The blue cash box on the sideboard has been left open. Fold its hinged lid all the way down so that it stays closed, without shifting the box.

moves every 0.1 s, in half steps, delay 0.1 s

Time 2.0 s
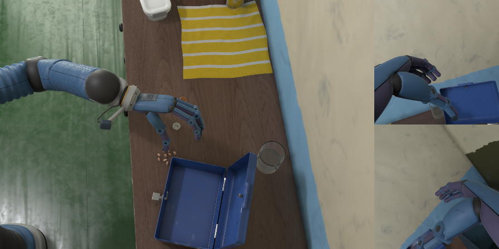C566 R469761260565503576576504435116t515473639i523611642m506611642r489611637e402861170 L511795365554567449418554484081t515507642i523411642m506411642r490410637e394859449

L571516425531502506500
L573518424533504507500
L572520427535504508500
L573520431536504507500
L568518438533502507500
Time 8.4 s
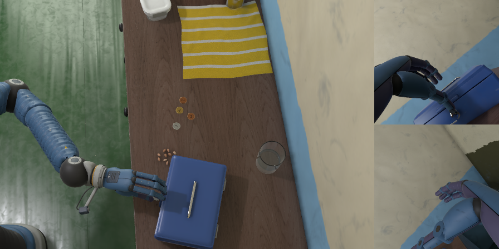C566 R469761260565503576576504435116t515473639i523611642m506611642r489611637e402861170 L492847346582555484446584511057t515495644i523422642m506422642r490422637e367890446

L468430508507500531500t500511498i500490500m500490500r500490500
L468420508507500535500t500511500i500489500m500490500r500490500e572408522
L469418507507500535500t500510500i500489500m500489500r500490500e575406514
L471416508507500535500t500508500i500490500m500489500r500489500e573410505
L471418505506500533500t500513498i500490500m500490500r500489500e570416495
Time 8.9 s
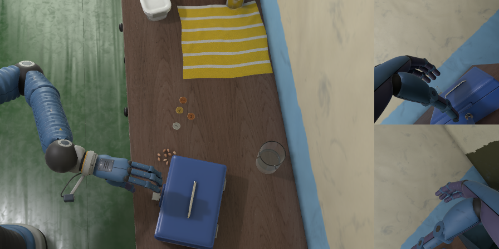C566 R469760260565503576576504435116t515473639i523611642m506611642r489611637e402861170 L484831348565575487426566514090t515510643i523405642m506406642r490405637e383870452

L477422506507500528500t500512497i500490500m500490500r500490500e562426488
L481438505505500522500t500511497i500491500m500491500r500491500e547442485
L490464503503500513500m500494500
hold
L497496502i500499500
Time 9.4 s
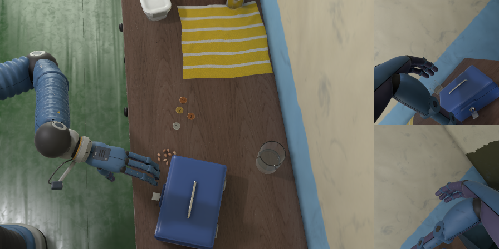C566 R469761260565503576576504435116t515473639i523611642m506611642r489611637e402861170 L478815349546588491414547517116t515526639i523390642m506390642r489389638e397853450

hold
L497496502500500500500
hold
L498498501
hold
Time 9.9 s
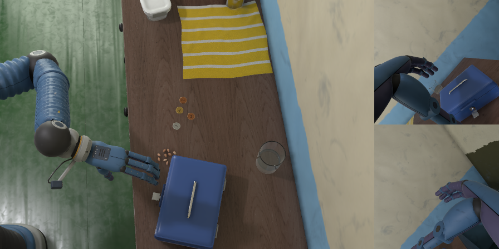C566 R469761260565503576576504435116t515473639i523611642m506611642r489611637e402861170 L478815349546588491413547517116t515527639i523389642m506389642r489389638e397853450

hold
hold
hold
hold
hold
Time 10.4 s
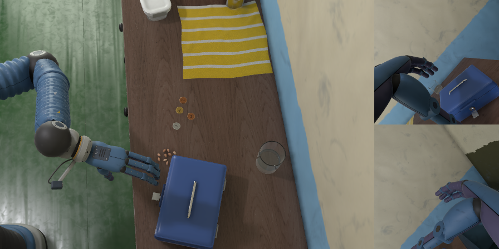C566 R469761260565503576576504435116t515473639i523611642m506611642r489611637e402861170 L478816349546588491413547517116t515527639i523389642m506389642r489389638e397853450

done
